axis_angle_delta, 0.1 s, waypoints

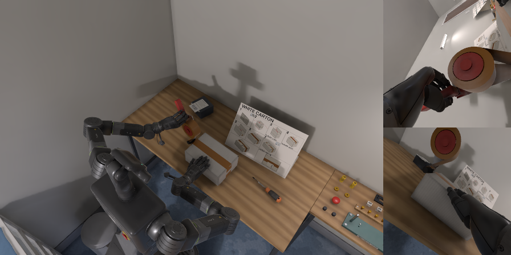R 415 49 850, 42 7 -91, 89 14 42, 30, tips 55 104 74, 27 143 97, 4 153 102, -18 144 98, -40 123 85. L 548 265 1072, 100 2 0, -2 85 -53, 17, tips 10 -28 124, 22 -58 125, 5 -60 123, -12 -60 121, -29 -61 109. Base. Camera -134 -522 2273, 42 45 -78, 70 -71 -3

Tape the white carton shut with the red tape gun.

right position: -0.2 -0.1 -0.7; rotation: -0.12 0.99 0.02 1.9; gripper: 1.5; thumb: 0.0 0.0 0.0; index: -0.1 -0.4 0.4; middle: 0.1 -0.7 0.7; ring: 0.1 -0.4 0.5; little: 0.0 -0.1 0.0
left position: 0.0 0.0 0.1; rotation: -0.89 0.05 -0.45 0.4; gripper: 0.1; thumb: 0.6 -3.0 -1.1; index: -0.1 0.8 -0.3; middle: 0.0 0.3 -0.1; ring: 0.1 0.6 -0.2; little: 0.0 0.2 -0.1
base: 0.0 0.0 0.0
